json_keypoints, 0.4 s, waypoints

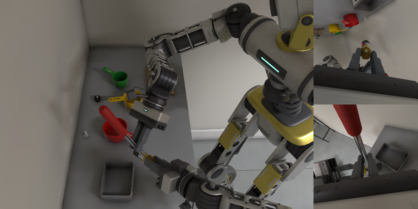R 537 -29 222, 65 38 -65, 28 -92 -26, 11. L 509 15 179, 28 -92 -26, 88 15 45, 24. Base. Camera 749 478 991, -33 -59 -73, -88 48 0
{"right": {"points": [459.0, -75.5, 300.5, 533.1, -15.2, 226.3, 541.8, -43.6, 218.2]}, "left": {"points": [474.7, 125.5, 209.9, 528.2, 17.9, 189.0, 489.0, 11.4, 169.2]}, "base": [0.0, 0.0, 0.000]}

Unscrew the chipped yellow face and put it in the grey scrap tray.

{"right": {"points": [458.6, -75.6, 301.1, 534.4, -20.2, 225.7, 540.0, -38.7, 220.5]}, "left": {"points": [474.8, 125.4, 209.6, 517.8, 16.3, 182.1, 499.3, 12.6, 175.3]}, "base": [-0.2, 0.0, 0.000]}
